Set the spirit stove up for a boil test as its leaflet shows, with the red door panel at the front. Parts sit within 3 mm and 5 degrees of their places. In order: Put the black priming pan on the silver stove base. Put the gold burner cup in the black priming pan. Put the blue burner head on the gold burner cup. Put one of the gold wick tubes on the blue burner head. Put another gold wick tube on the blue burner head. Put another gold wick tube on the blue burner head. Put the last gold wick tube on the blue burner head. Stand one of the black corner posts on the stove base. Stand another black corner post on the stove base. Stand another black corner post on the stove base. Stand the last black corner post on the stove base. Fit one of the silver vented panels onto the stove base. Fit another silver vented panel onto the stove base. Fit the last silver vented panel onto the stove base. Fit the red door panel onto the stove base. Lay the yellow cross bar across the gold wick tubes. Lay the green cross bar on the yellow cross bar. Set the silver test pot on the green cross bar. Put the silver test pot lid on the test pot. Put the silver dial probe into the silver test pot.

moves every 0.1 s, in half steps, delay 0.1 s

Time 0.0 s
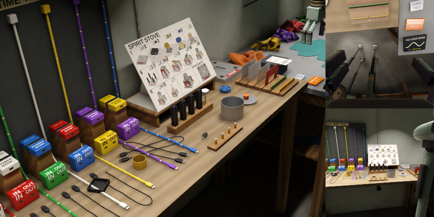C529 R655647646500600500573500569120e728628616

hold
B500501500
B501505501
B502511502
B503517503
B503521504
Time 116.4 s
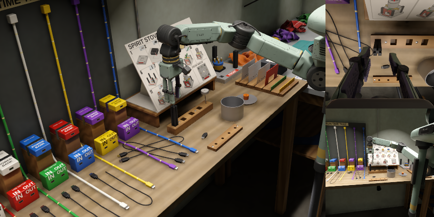C529 R500669578501600501566499575038e572629627

hold
hold
hold
R497514500
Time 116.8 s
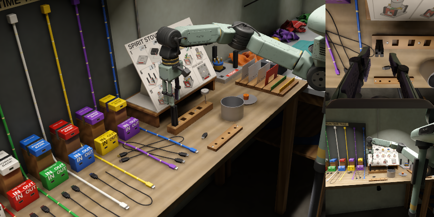C529 R499670578500600501566499575038e572630628

R497528500
R497532500
R500528500
R500526500
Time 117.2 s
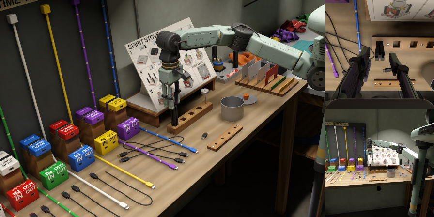C529 R499674578500600501566500575038e571632629

R500522500499500502474
R500514500
R500508500
hold
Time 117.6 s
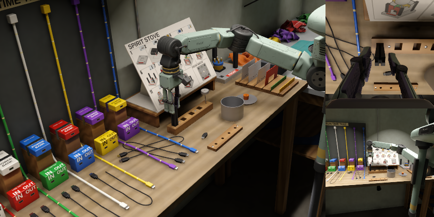C529 R499679578499600500566500576032e571634630

hold
hold
R500482500
R500462500
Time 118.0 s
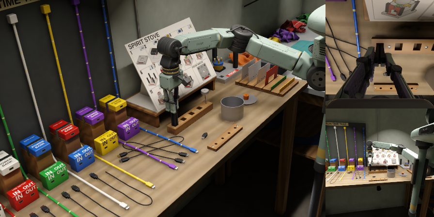C529 R499679578499600500566500575020e571634630

R500454500500500500490
R504458505
R517456528
R533452555
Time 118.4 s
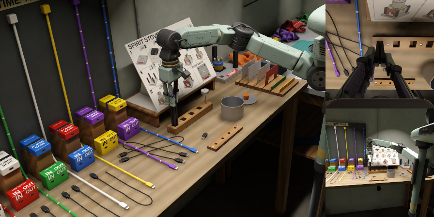C529 R499671578499600500566500575019e572630628

R551444576e549466565
R560442586e560464570
R567442591e567466571
R570448593e573472570
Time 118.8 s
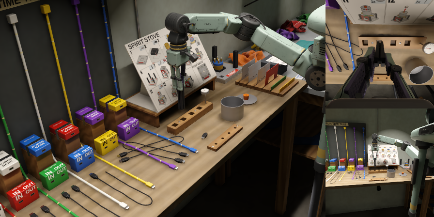C529 R509660593499600500566501575019e582624641

R576456592
R582462594
R584472594
R588480596
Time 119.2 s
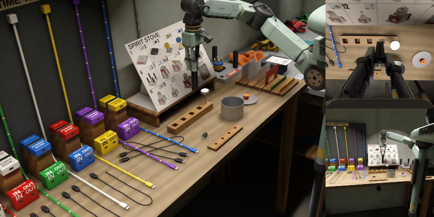C529 R525650612498600500566501575019e599619656

R586490595
R585496597
R582502597501498498500
R581508601
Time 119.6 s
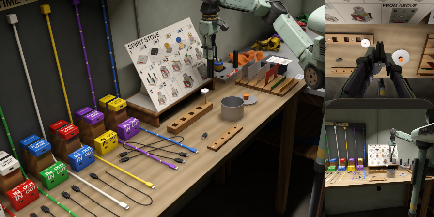C529 R541647630499600500566501575019e619621670

R575518607e593530540
R565526609e589528532
R550536610e584514518
R534546614e568518513
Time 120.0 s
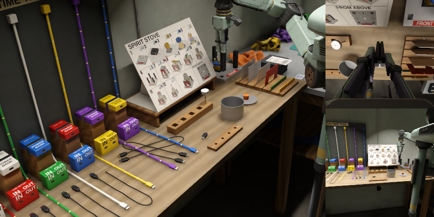C529 R558650651499600500565501576019e639627678

R516552612e539532515
R499558607e522526511
R488554592e510506503
R483546572e499504502
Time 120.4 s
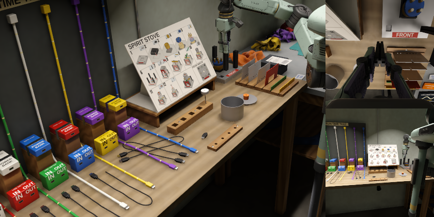C529 R564662678499600500565501576019e649632681

R485534544
R490528523
R495516506
hold
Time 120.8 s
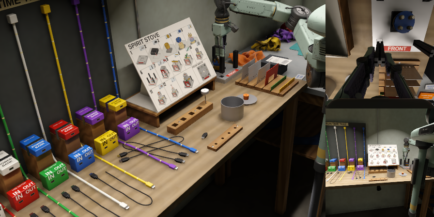C529 R561670689499600500565500576019e648634682

hold
hold
R498504499
R498510499
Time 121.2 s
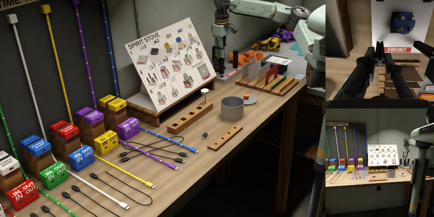C529 R561671689499600501565500576019e648634682

R498514499
R498514499
R498516499
R501516498
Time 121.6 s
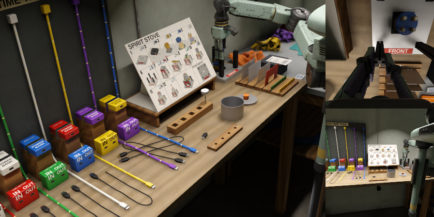C529 R561674688499600501565500576019e648635682

R501510498
R500508500
hold
hold
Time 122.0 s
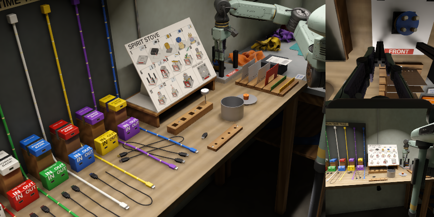C529 R561674688499600501565500576019e649636682

R500500500
R500492500
R500484500
R500478500
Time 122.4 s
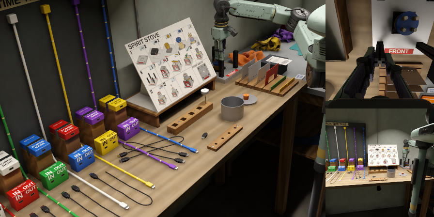C529 R561674688499600501565500576019e648636682

R500486500
hold
R500500500
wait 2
R500504500
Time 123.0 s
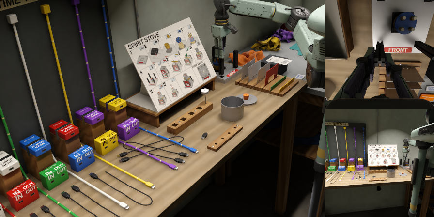C529 R561671688499600501565500576019e648634682

R500510500
R501512498
R501512498
R500514500
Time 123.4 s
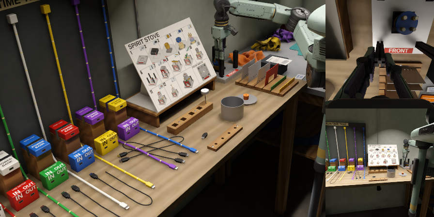C529 R561673688499600501565500576019e648635682

R502514501
R502510501
hold
hold
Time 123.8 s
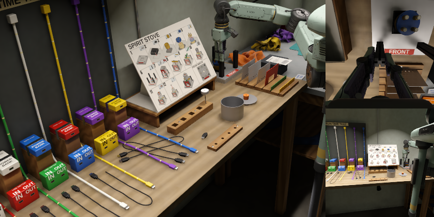C529 R561676688499600501565500576019e649637683

hold
R500508500
R500518500
R500520500
R500514500
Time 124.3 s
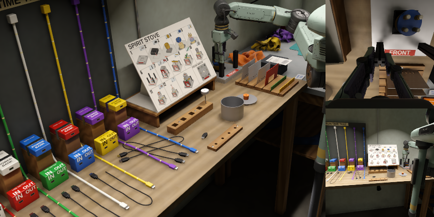C529 R561678688499600501565500576019e649637683

R500508500
hold
hold
R500502500500500500510
hold
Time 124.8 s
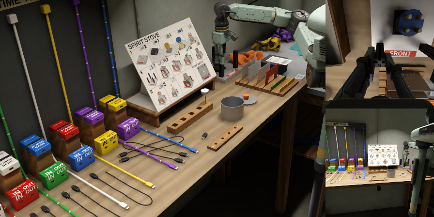C529 R561679688499600501565500576019e649638683

hold
hold
R500490500
R500472500
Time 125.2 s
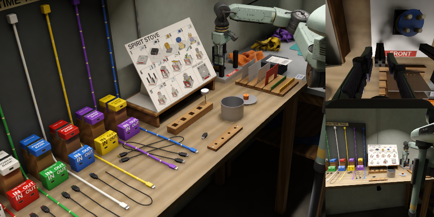C529 R561680688499600501565500576029e649639683

R503462500500508500500
R510466497500520500500
R521470496500538500495
R532468494500556500500
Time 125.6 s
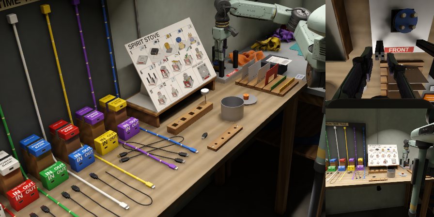C529 R562673688499600501570500571029e650635682

R543466493498570499500
R549468492498576499500
R556478492500580500500
R564492491500578500500
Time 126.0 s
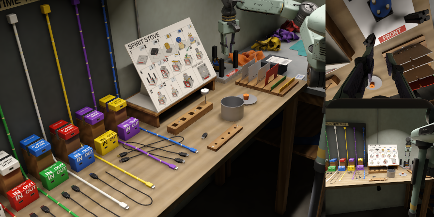C529 R570666686500600501595500531024e658628679

R567510491497578500500
R560530493497580500500e562504487
R546538495498578499500e549514495
R534540495498572499500
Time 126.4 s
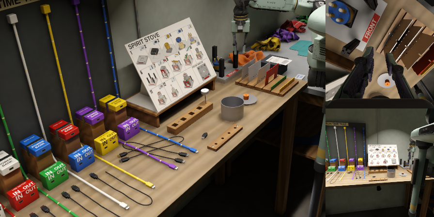C529 R584668684499600501596501473024e672625675

R524534495498556499500
R515528496500536500500e517510498
R507520498500518500500e509518504
hold
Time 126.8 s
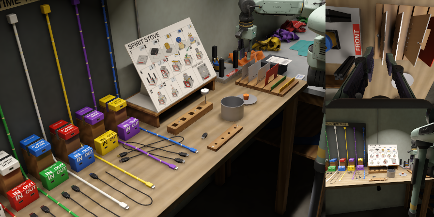C529 R589675684500600500579500438024e678627674

hold
hold
R502518501
R502536501
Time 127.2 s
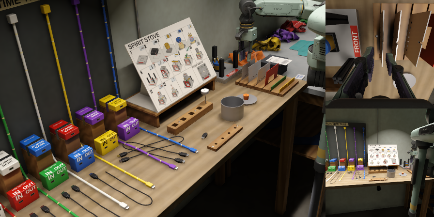C529 R589677683500600500576500434024e678628674

R503540500
R503534500
R502532501
R500528500500500500476
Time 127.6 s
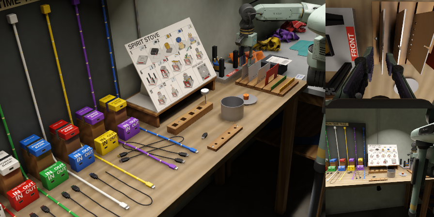C529 R590683683500600500576500435024e679632675

R500518500
R499510502
hold
hold
